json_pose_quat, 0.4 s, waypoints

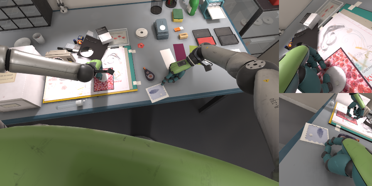R 508 -80 -14, -34 6 -94, -31 93 17, 0, tips 32 78 94, 29 110 121, 6 40 64, -10 38 59, -22 37 55. L 458 316 4, 4 2 -100, -96 -28 -4, 5, tips 17 -32 107, 18 -61 108, 6 -44 74, -10 -40 66, -22 -39 59. Camera 107 14 681, 39 9 -92, 23 -97 0
{"right": {"position": [0.508, -0.080, -0.014], "rotation": [0.165, 0.172, -0.969, -0.060], "gripper": 0.000, "thumb": [0.032, 0.078, 0.094], "index": [0.029, 0.110, 0.121], "middle": [0.006, 0.040, 0.064], "ring": [-0.010, 0.038, 0.059], "little": [-0.022, 0.037, 0.055]}, "left": {"position": [0.458, 0.316, 0.004], "rotation": [0.017, -0.799, 0.601, -0.010], "gripper": 0.005, "thumb": [0.017, -0.032, 0.107], "index": [0.018, -0.061, 0.108], "middle": [0.006, -0.044, 0.074], "ring": [-0.010, -0.040, 0.066], "little": [-0.022, -0.039, 0.059]}}

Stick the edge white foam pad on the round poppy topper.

{"right": {"position": [0.508, -0.081, -0.018], "rotation": [0.162, 0.171, -0.970, -0.050], "index": [0.026, 0.102, 0.124], "little": [-0.022, 0.038, 0.056]}, "left": {"position": [0.458, 0.316, -0.001], "index": [0.017, -0.061, 0.108], "ring": [-0.010, -0.041, 0.066]}}
